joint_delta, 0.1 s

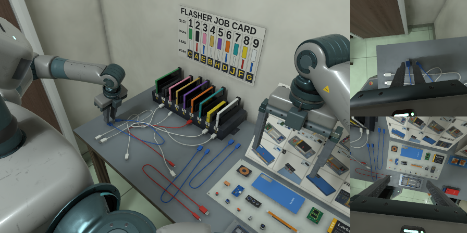R joints 91 57 -62 118 -75 115 -116, 490 -325 287, 0 0 -100, 0 -100 0, 128. L joints 71 58 -82 125 69 -107 153, 483 383 41, 0 34 -94, 100 -1 0, 24. Torso joints 661. Base. Camera 12 -391 756, 59 50 -64, 64 -77 -1

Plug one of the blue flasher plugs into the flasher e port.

L495500498500495503502500 B500500500
